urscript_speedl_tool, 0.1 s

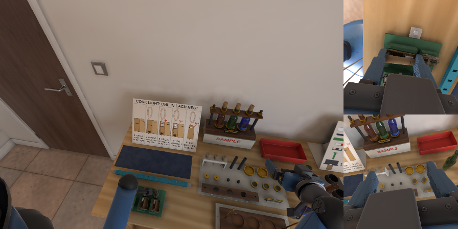R 399 563 276, 15 57 81, 98 0 -18, 94. L -206 897 263, -15 99 3, 18 0 98, 54. Base. Camera 946, 0 73 68, 100 0 0

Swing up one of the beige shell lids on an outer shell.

speedl(in_tool([0.000, 0.000, 0.000, 0.00, 0.00, 0.00]), a=5) # right
rq_move(0) # right
speedl(in_tool([0.000, 0.000, 0.000, 0.00, 0.00, 0.00]), a=5) # left
rq_move(120) # left
set_base([0.000, 0.000, 0.00])
